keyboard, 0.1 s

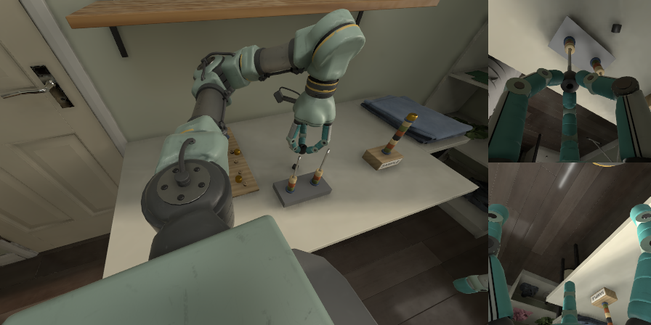R 407 323 49, 0 100 0, -38 0 92, 142, tips 0 -82 147, 71 41 147, -71 41 147. L 156 326 376, 0 100 0, 8 0 100, 17, tips 0 16 146, 14 -8 146, -15 -9 146. Base. Head 67 46. Camera 550, 0 72 70, 100 0 0

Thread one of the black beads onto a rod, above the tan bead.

L> f4 x15
